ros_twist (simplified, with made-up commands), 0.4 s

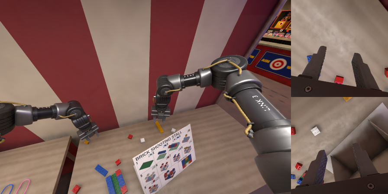R 517 -137 284, 0 0 -100, -17 -98 0, 46. L 509 325 161, 0 0 -100, 64 -77 0, 46. Base. Head -6 40. Camera 135 -8 824, 76 -8 -64, -10 -99 0

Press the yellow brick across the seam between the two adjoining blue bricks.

right_twist: {linear: {x: 0.000, y: 0.000, z: 0.000}, angular: {x: 0.00, y: 0.00, z: 0.00}}
right_gripper: {position: 0.046}
left_twist: {linear: {x: 0.079, y: 0.177, z: -0.112}, angular: {x: 0.01, y: 0.00, z: 0.81}}
left_gripper: {position: 0.046}
cmd_vel: {linear: {x: 0.000, y: 0.000}, angular: {z: 0.000}}
head: {pan: 0.00, tilt: 0.00}
